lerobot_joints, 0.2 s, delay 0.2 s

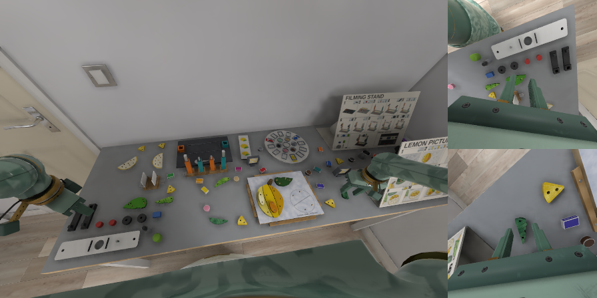R joints 28 76 -63 71 105 -60 30, 311 -599 41, -1 0 -100, 37 93 -1, 40. L joints 72 84 -91 121 102 -86 33, 326 398 191, -1 0 -100, 52 85 -1, 27. Torso joints 435. Base. Head -8 50. Camera 113 -11 667, 64 -9 -77, -14 -99 0
{"right_j1.pos": 28.3, "right_j2.pos": 76.2, "right_j3.pos": -62.7, "right_j4.pos": 71.5, "right_j5.pos": 104.6, "right_j6.pos": -60.4, "right_j7.pos": 30.5, "right_grip.pos": 36, "left_j1.pos": 71.8, "left_j2.pos": 84.0, "left_j3.pos": -90.6, "left_j4.pos": 121.1, "left_j5.pos": 101.8, "left_j6.pos": -86.4, "left_j7.pos": 33.0, "left_grip.pos": 25, "t1.pos": 434.7, "forward.pos": 0.0, "left.pos": 0.0, "turn_left.pos": 0.0, "pan.pos": -8.1, "tilt.pos": 50.1}

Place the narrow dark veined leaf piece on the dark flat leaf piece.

{"right_j1.pos": 27.7, "right_j2.pos": 72.2, "right_j3.pos": -62.7, "right_j4.pos": 66.1, "right_j5.pos": 104.0, "right_j6.pos": -58.8, "right_j7.pos": 27.8, "right_grip.pos": 36, "left_j1.pos": 71.8, "left_j2.pos": 84.0, "left_j3.pos": -90.6, "left_j4.pos": 121.1, "left_j5.pos": 101.8, "left_j6.pos": -86.4, "left_j7.pos": 33.0, "left_grip.pos": 25, "t1.pos": 434.7, "forward.pos": 0.0, "left.pos": 0.0, "turn_left.pos": 0.0, "pan.pos": -8.1, "tilt.pos": 50.1}
